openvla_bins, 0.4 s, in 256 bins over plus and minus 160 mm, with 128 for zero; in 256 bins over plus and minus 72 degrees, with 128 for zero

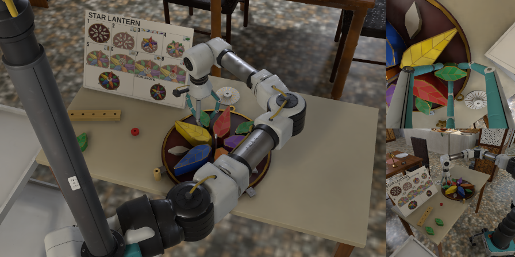R 34 -33 1657, 7 63 78, 19 -77 61, 46, tips 0 -29 199, 25 15 199, -26 15 200. Base. Camera 1304, -4 -63 -78

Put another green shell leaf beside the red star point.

128 128 128 128 128 128 78 128 122 128 135 131 129 120 132 129 128 128 128
